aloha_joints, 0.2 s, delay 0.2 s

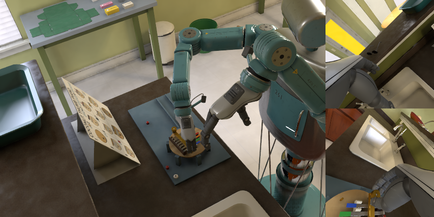R joints 97 37 -99 95 97 -46 -11, 510 -79 112, 0 -1 -100, 41 91 -1, 13, tips 14 30 124, 25 58 126, 7 57 125. L joints 127 20 -57 45 64 -108 20, 564 240 525, 0 0 -100, -100 0 0, 96, tips 15 12 123, 21 -106 124, 4 -106 125. Torso joints 353. Base. Camera 876 701 1137, -25 -69 -68, -89 44 -13
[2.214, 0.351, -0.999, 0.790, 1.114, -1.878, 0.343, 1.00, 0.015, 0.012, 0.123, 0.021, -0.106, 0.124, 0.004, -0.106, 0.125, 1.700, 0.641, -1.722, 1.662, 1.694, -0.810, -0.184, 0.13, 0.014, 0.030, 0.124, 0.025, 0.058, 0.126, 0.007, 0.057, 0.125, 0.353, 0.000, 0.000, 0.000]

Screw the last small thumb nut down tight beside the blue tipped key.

[2.215, 0.351, -0.999, 0.791, 1.114, -1.878, 0.343, 1.00, 0.015, 0.012, 0.123, 0.021, -0.106, 0.124, 0.004, -0.106, 0.125, 1.810, 0.613, -1.857, 1.895, 1.078, -0.915, 0.985, 0.00, 0.018, 0.046, 0.120, 0.023, 0.049, 0.122, 0.006, 0.050, 0.122, 0.353, 0.000, 0.000, 0.000]
